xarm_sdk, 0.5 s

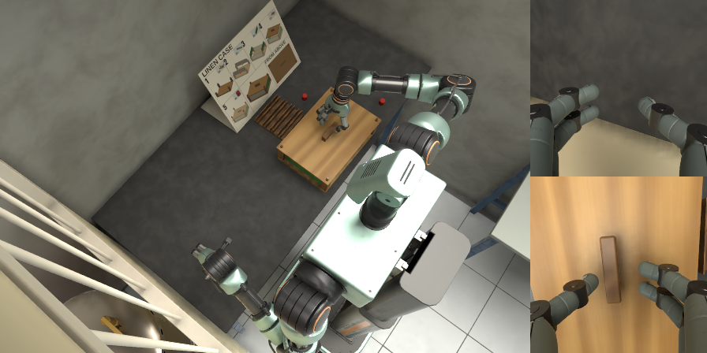R 356 -383 953, 3 16 -99, 100 -9 1, 40, tips 0 -29 145, 12 28 146, -12 28 147. L 399 249 957, 38 -5 -92, -93 -2 -38, 40, tips 0 29 145, 12 -28 147, -12 -28 147. Base. Camera 53 354 2368, 24 -29 -93, -80 -60 -2
right.set_servo_cartesian([355.6, -382.7, 952.5, 179.2, -9.4, 85.2])
right.set_gripper_position(269)
right.move_thumb(0.0, -29.2, 145.5)
right.move_index(11.5, 27.6, 146.5)
right.move_middle(-11.5, 27.9, 146.7)
left.set_servo_cartesian([399.4, 248.6, 957.1, -157.8, -3.1, -90.1])
left.set_gripper_position(266)
left.move_thumb(0.0, 28.7, 145.2)
left.move_index(11.5, -27.8, 146.9)
left.move_middle(-11.5, -27.9, 146.7)
base.move(0.0, 0.0, 0.0)

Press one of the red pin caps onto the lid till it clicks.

right.set_servo_cartesian([426.1, -425.9, 953.0, 180.3, -5.9, 69.4])
right.set_gripper_position(270)
right.move_thumb(0.0, -29.8, 145.4)
right.move_index(11.5, 27.5, 146.4)
right.move_middle(-11.5, 27.6, 146.6)
left.set_servo_cartesian([399.4, 248.3, 957.1, -157.8, -3.2, -90.1])
left.set_gripper_position(267)
left.move_thumb(0.0, 28.9, 145.2)
left.move_index(11.5, -27.9, 146.9)
left.move_middle(-11.5, -28.5, 146.6)
base.move(-0.1, -0.1, 0.0)
